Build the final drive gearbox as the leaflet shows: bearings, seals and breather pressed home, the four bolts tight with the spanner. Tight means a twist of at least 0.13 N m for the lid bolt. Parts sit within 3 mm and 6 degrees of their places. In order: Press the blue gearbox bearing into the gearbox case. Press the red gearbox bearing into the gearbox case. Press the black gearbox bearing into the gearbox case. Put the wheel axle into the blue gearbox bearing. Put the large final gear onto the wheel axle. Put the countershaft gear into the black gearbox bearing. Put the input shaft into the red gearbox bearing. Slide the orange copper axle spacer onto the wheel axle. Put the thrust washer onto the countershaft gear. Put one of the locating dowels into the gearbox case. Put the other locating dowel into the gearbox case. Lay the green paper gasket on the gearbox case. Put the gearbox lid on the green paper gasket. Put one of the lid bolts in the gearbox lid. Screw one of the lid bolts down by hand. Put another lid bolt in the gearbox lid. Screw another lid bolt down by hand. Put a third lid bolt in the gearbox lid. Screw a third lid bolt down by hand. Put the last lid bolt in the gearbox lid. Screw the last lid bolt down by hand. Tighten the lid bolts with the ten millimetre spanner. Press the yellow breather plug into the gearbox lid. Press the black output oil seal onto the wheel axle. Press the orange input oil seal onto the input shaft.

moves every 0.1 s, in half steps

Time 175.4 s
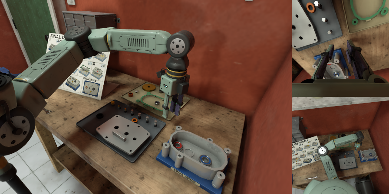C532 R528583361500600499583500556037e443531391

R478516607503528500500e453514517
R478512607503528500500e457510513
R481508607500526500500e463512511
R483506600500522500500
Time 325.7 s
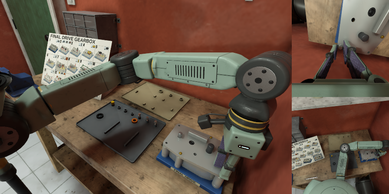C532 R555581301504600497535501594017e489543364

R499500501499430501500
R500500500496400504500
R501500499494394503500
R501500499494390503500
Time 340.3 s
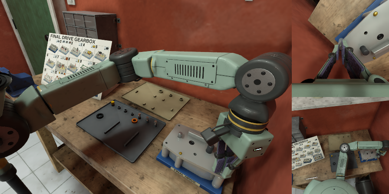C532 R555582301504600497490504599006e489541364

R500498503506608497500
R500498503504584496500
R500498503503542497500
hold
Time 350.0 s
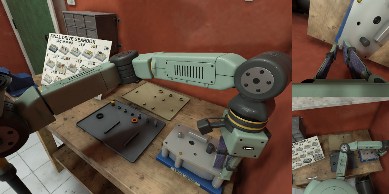C532 R555581301505600497510503599017e489542364

R500500500497408503500
R500500500496410504500
R500500500496416504500
R500500500499446501500
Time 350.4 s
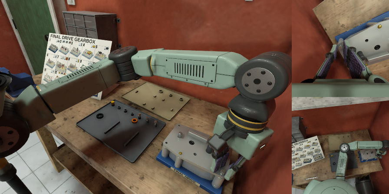C532 R554582301504600497445505584017e488539364

R500500500500482500483
hold
hold
hold
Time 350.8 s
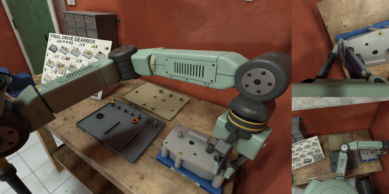C532 R555582301505600497439505579008e488539364

R499500501500500500500
hold
hold
hold
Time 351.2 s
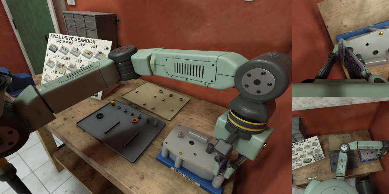C532 R555582301505600497439505579006e488539364

hold
hold
R499498501503530500500
R499498501504558499500
R499498501503568497500
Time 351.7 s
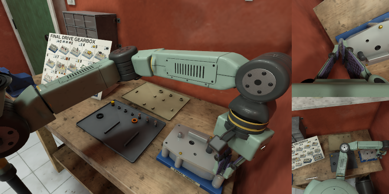C532 R555582301505600497456504590006e489540364

R500498503503566497500
R500500500500482500500
hold
hold
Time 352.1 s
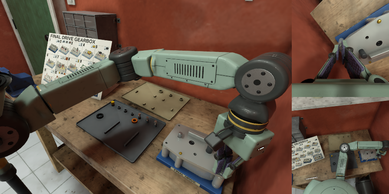C532 R555582301505600497462504592006e489540364

hold
hold
R500500500500500500515
R500500500500500500511
hold
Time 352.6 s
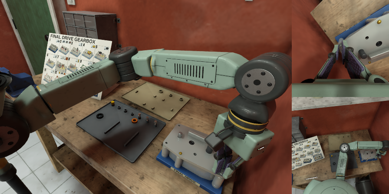C532 R555582301505600497461504592010e489540364

hold
hold
hold
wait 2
R499480501
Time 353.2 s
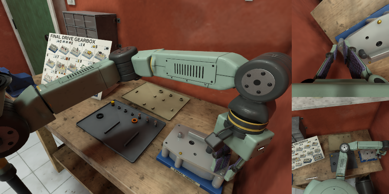C532 R555582301505600497462504592017e489540364

R494462506
R478458524500498503500
R460466544
R441480565501498504500e442474553
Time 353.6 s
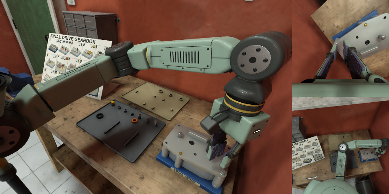C532 R550574306504600497461504592017e484536367

R428492578503496506500e425468561
R423504582503496506500e420484564
R423510588503496506500
R428516589501496504500
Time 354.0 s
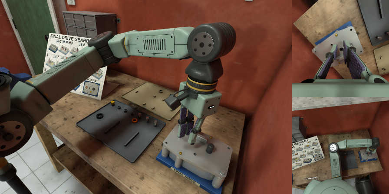C532 R533574323501600500458501591017e466533381

R433518589500496503500
R435522591500496503500e399494545
R436524592501496501500e392488538
R436520592501494501500
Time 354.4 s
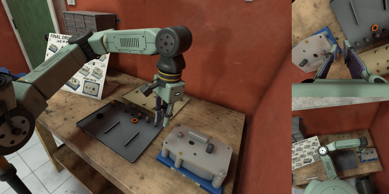C532 R519578343501600500455500589017e444534392

R436518595
R437514594499496501500e402522522
R442512587500494500500e404492507
R452518571501494501500e419486500
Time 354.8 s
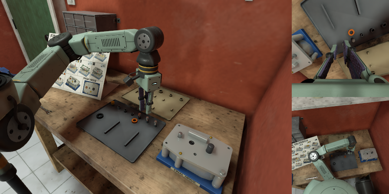C532 R505582363501600499452501588017e422537396

R462526556
R480528531
R493526513
R497516503
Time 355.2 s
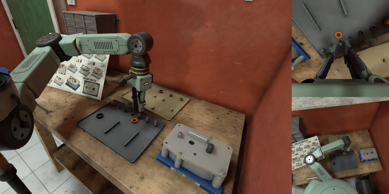C532 R499587371500600499451500587017e414539397

hold
hold
hold
hold
R501514499
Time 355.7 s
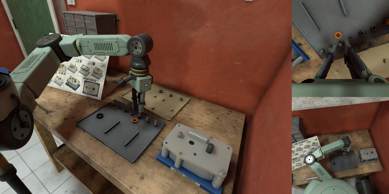C532 R499588371500600500451500587017e414539397

R501526499501498499500
R501528499
R500522500
R500514500
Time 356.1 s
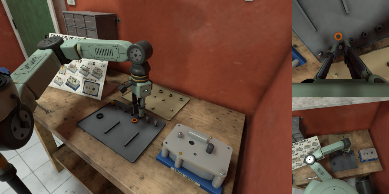C532 R500594370500600500450500587017e414542397

hold
hold
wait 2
R500500500500500500483
hold
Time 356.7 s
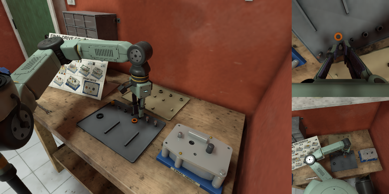C532 R500594370500600500450500587013e414542397

hold
hold
hold
hold
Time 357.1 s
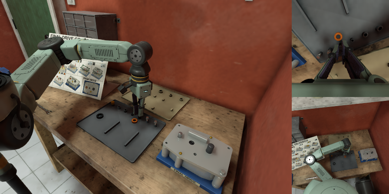C532 R500594370500600500450500587007e414542397

hold
hold
R499478499
R501458499
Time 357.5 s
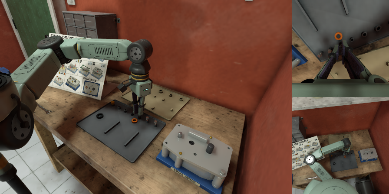C532 R499591370500600500450500587006e414541397

R513448490500496500500
R529450478500490500500
R552458459500480500500
R570468443499472501500
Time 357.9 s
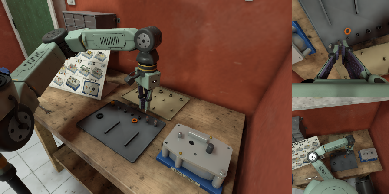C532 R508581364500600500441500580006e422534396

R582472435499464501500
R588474432500458500500
R589474431500450497500
R589472434500444497500e598482461
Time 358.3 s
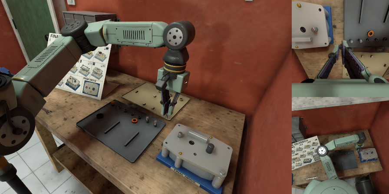C532 R528575349500600500416500555006e444526389

R588476435499446499500e598494458
R590482435499454499500
R592486434501466499500
R589490434501478499500
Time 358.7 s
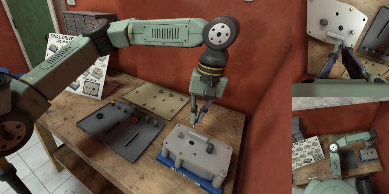C532 R547571335499600500404499527006e466523377

R589494437500486497500
R587500438500490497500
R575508448500494497500
R557516459500496497500
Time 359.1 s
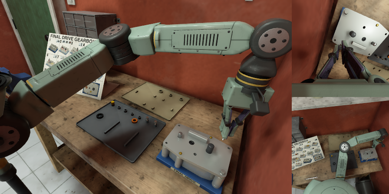C532 R565571322499600499402499520006e484525362

R534522478
R514524492501500499500
R504516499
hold
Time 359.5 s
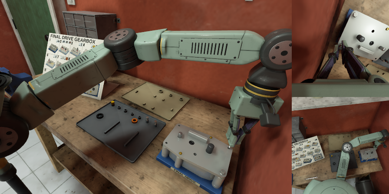C532 R568575320500600500402500519006e488527358

hold
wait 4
R500502500
R501506501
hold
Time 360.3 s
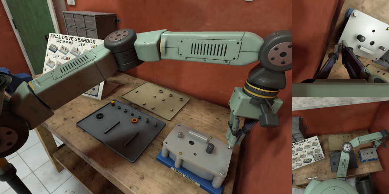C532 R568576320500600500402500519006e488527359

hold
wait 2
R500502500
R500504500
R500506500
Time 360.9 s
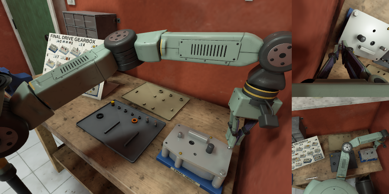C532 R568576320500600500402500519006e488528359

R500508500
R500510500
R500510500
R500508500
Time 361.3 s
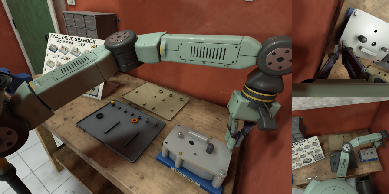C532 R569578320500600500402500519006e488528359

R499508501
R499510501
R500510500
R500510500
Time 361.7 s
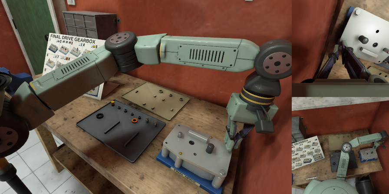C532 R568580320500600500402500519006e488529360

R500508500
R500504500
R500500500
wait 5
R500500500500500500515
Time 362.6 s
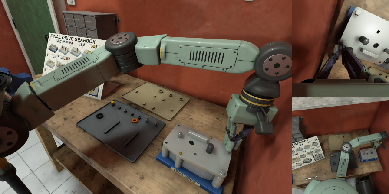C532 R568581320500600500402500519006e488530360

R499500501500500500511
hold
hold
R501500499
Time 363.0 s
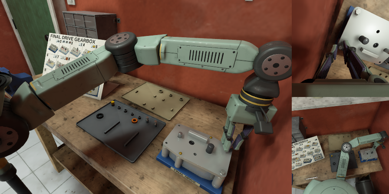C532 R568581320500600500402500519017e488530360

hold
hold
hold
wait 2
R499500501496500496500
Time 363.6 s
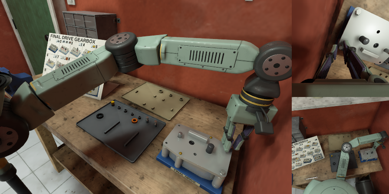C532 R568581320500600500402500519017e488530360

R499500501490500490500
R497498503490500490500
R497498500493500493500
R499500499496500496500
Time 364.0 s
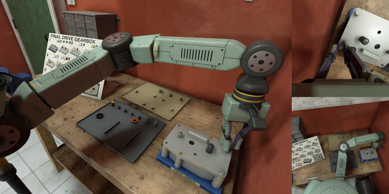C532 R568580320507600494402508519017e484530365

hold
hold
R500500500500500500483
hold
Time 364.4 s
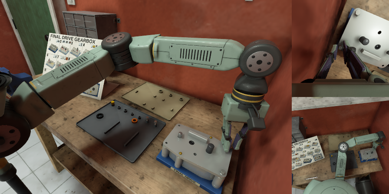C532 R568581320507600494402509519014e484531366

hold
hold
hold
hold
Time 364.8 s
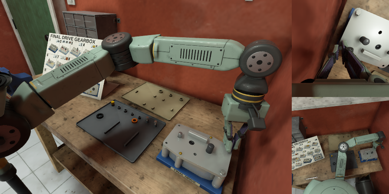C532 R568581320508600494402509519007e484531365

hold
hold
R497500500501522499500
R497500500504562496500
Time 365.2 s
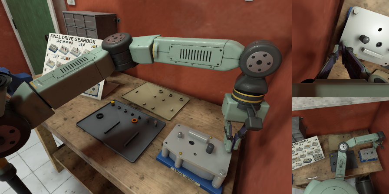C532 R568581320508599493406510532006e484531366

R497500500507590493500
R499500501509600495500
R499500501509600495500
R499500501507602493500
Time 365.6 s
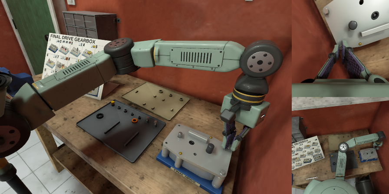C532 R568581320507600493453509588006e485534366

R499500501507600493500
R499500501509600492500
R500500503507578493500
R500498503503538497500
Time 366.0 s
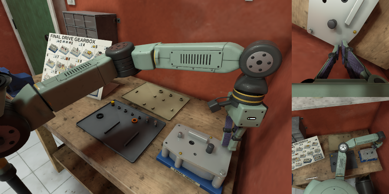C532 R568581320507600493514506599006e486537366

hold
hold
R500498503501498499514
R500498503501498499511
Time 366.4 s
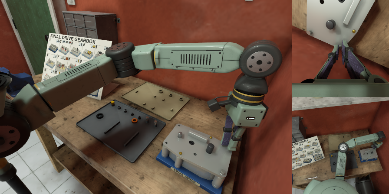C532 R568581320507600494516505599010e486538366

hold
hold
R501502499499492501500
R500500500496454504500
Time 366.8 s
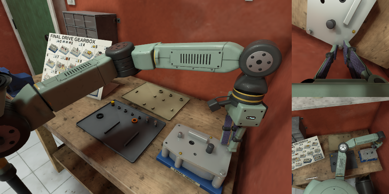C532 R568581320507600494508506600017e486537366

R500500500494412506500
R500500500493396507500
R500500500491390508500
R500500500491388508500
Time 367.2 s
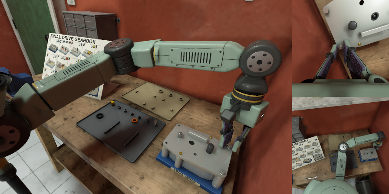C532 R568581320507600494435509575017e485535366

R500500500493390507500
R500500500494390508500
R500500500493390510500e496476493
R500500500493392507500
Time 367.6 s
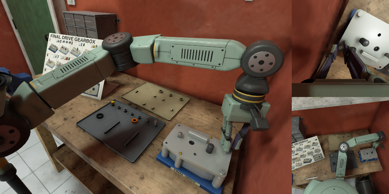C532 R568581320506600494400506502017e484531365

R500500500493396507500
R500500500496436504500
R500500500499478501483
hold
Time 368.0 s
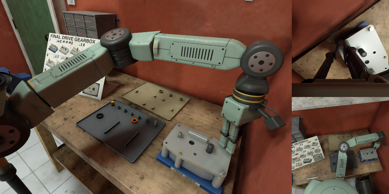C532 R568581320506600494407503463016e484528364

hold
hold
hold
hold
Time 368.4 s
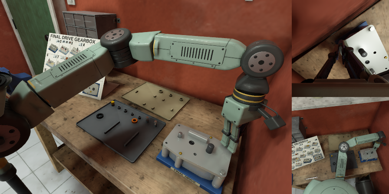C532 R568581320507600494407504463007e483528364

hold
hold
R497500500500508500500
R497500500503548497500
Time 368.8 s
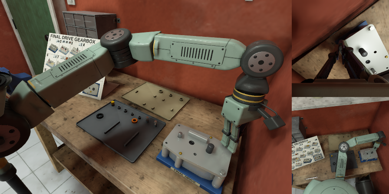C532 R568581320507600494405505470006e483528364

R497500500506590494500
R497500500507606493500
R497500500507610493500
R497500500509612492500
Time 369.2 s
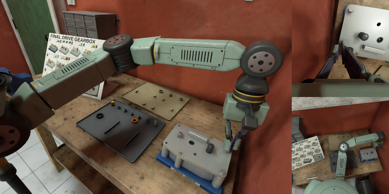C532 R568581320507600494412509547006e485532365

R497500500509610492500
R499500501507610493500
R499500501507612493500
R499500501509610492500
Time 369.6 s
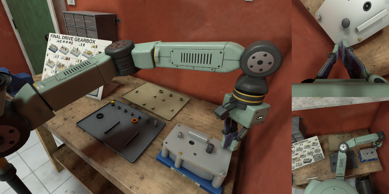C532 R568581320507600493477508597006e485536366

R500500503507602490500
R500500503503562494500
R500500503503522497500
hold
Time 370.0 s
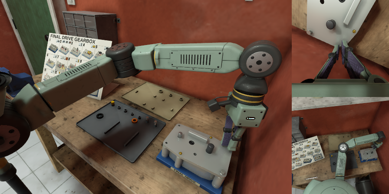C532 R568581320507600493516505599006e486538367

hold
R500500503500500500515
R500500503500500500511
hold
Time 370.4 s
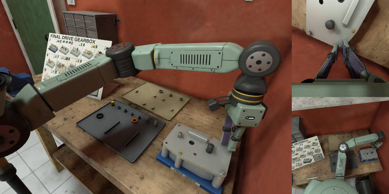C532 R568581320507600493516505599014e486538367

hold
hold
hold
R500500500499474501500
R500500500496430504500
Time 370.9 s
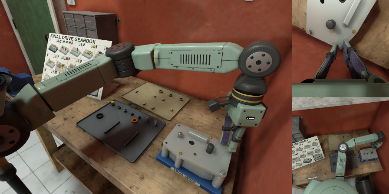C532 R568581320507600494508506599017e486538367

R500498500493400507500
R500498500491392508500
R500500500491392508500
R500502500491390508500e496478496
